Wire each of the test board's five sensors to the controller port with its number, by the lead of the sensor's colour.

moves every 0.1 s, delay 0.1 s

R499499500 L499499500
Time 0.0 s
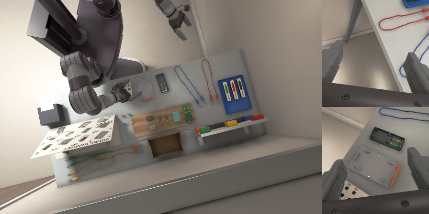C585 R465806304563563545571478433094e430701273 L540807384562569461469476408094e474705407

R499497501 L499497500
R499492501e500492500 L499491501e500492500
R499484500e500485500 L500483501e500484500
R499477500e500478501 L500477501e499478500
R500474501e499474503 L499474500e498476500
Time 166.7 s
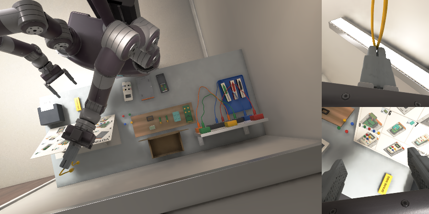C585 R387780298546563438434478429094e354675333 L428681219467474409594501466001e477651315

B444528533
B441529536
B439531537
B437532538
B435532539
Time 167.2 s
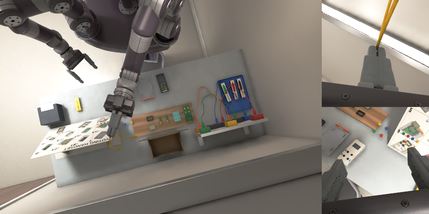C585 R413780317553563444442478421094e374675346 L463681244478474406597500477001e497651341

B435532539
B436532538
B437531538
B439530537
B443529535
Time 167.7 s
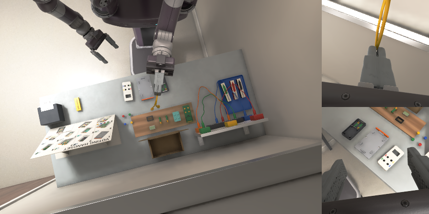C585 R441780344561563452454478414094e398675367 L501681279491474404600501491001e521651379

B447527532
B451525529
B456522526
B462519523
B469516520
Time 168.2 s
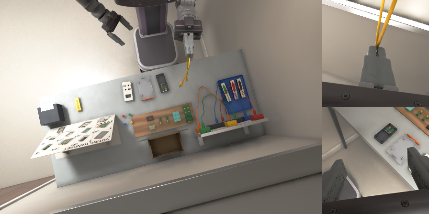C585 R459780368565563459464478409094e415675387 L526681310502474404600501502001e536651413

B475513515
B482510511
B489506507
hold
hold
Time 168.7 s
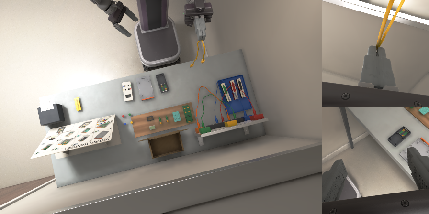C585 R466780378567563462468478408094e422675396 L536681324507474404600501507001e541651429

hold
hold
hold
hold
hold
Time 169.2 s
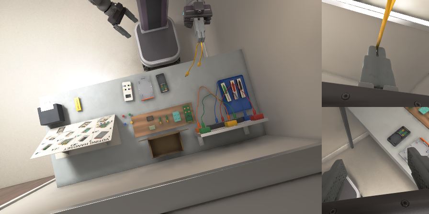C585 R465780377567563462468478408094e422675396 L535681322507474404600500507001e541651429

hold
hold
hold
L502522499508499501500
L504545497515498501500
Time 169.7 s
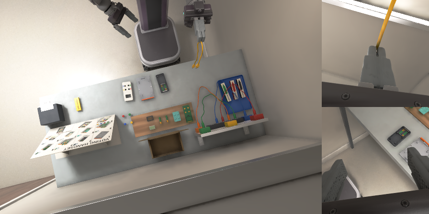C585 R465780377567563462468478408094e422675396 L535685322507478403600501507001e541651429

L505555497518498501500
L505555497519498502500
L506555497520498502500
L505555497519498502500
L505554498519497503500
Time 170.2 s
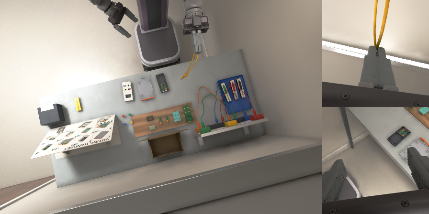C585 R466780377567563462468478408094e422675396 L538714320511513401599500511001e539655421

L505554499519497503500
L504554499519498502500
L504554499519498502500
L505553500519498503500
L507553501518498503500
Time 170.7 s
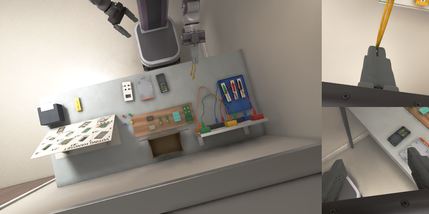C585 R465780377567563462468478408094e422675396 L540744318514546412599500516001e538661409

L514549504515497503500
L521544507512497503500
L526539510509497502500
L529536511507497501500
L530535512507497501500
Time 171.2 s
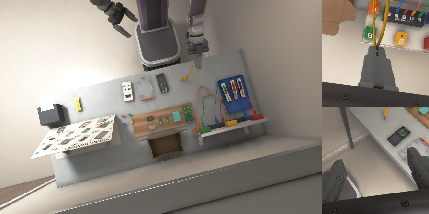C585 R465780377567563462468478408094e422675396 L549766321516563424598500520001e541668400

L529535511507497502500
L529535511506497502500
L529535511506497502500
L529534511506497501500
L529534511506496501500
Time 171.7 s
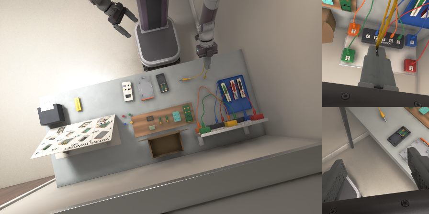C585 R466780377567563462468478408094e422675396 L566787326518573434597500526001e553681390

L529535511507496502500
L529535511507497502500
L530534512505497502500
L531534512504497501500
L532534513504498501500
